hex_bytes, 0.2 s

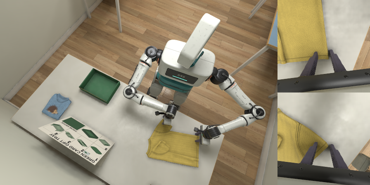R 233 1177 224, 0 100 -4, 16 4 99, 46. L 480 1177 92, -1 100 -4, 17 4 98, 43. Base. Camera 1196, 2 93 36, 100 -3 0

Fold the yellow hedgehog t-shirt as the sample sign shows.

800806848800800800A417FC804848800800800AAB800800800
